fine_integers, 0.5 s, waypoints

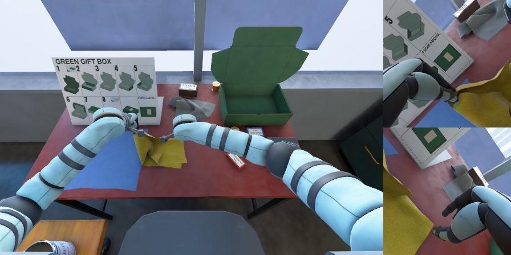R 493 45 849, -1 -1 -100, 99 14 -1, 12, tips 12 22 104, 13 57 106, 5 36 63. L 473 218 908, 1 -1 -100, -100 -1 -1, 0, tips 11 -33 106, 14 -44 106, 5 -38 52. Base. Head 0 52. Camera 87 1 1464, 58 0 -81, 0 -100 0
49343,4452,84861,-20588,-23724,194,1187,1243,2225,10420,1299,5711,10564,546,3632,6262,47294,21832,90763,22308,-22115,132,0,1130,-3305,10603,1415,-4428,10574,533,-3821,5240,0,0,0,-17,9086

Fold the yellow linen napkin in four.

49864,5366,82138,-20581,-23732,111,1154,1249,2213,10422,1284,5693,10478,544,3631,6271,47295,21839,90763,22309,-22118,129,0,1405,-4855,10186,1627,-3218,10173,536,-3762,5265,-16,-17,0,-14,9089
